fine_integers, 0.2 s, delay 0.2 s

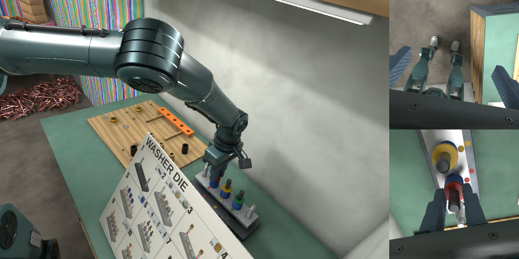R -30 -711 104, 0 0 -100, -38 92 0, 23. L 457 -15 438, 0 0 -100, 0 -100 0, 110. Base. Camera -429 -430 637, 72 -33 -62, -33 -94 12
-3007,-71100,10388,-6084,30798,-36,2304,45694,-1508,43810,31409,22,-8,11000,0,0,0

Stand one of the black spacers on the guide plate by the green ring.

-2023,-70929,13886,-6088,30791,-50,2304,45701,-1499,43811,31410,22,-9,11000,-16,-6,0
